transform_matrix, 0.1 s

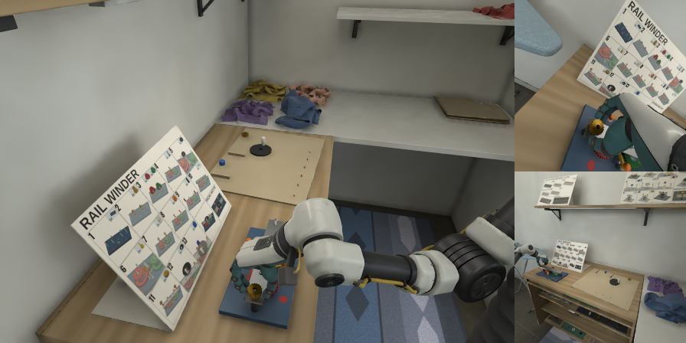R 595 -257 83, 0 1 -100, 83 -55 0, 33, tips 16 23 124, 24 71 126, 7 71 125, -10 40 61, -22 39 55. Base. Camera 684 162 642, -18 -82 -54, -98 21 0
matrix: 0.554 0.833 0.000 0.595 0.833 -0.554 0.006 -0.257 0.005 -0.003 -1.000 0.083; gripper: 0.033; thumb: 0.016 0.023 0.124; index: 0.024 0.071 0.126; middle: 0.007 0.071 0.125; ring: -0.010 0.040 0.061; little: -0.022 0.039 0.055
base: 0.000 0.000 0.000

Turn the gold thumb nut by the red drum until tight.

matrix: 0.106 0.994 0.005 0.595 0.994 -0.106 0.006 -0.258 0.006 0.004 -1.000 0.084; thumb: 0.015 0.022 0.124; middle: 0.006 0.071 0.125; ring: -0.010 0.040 0.062; little: -0.022 0.040 0.056
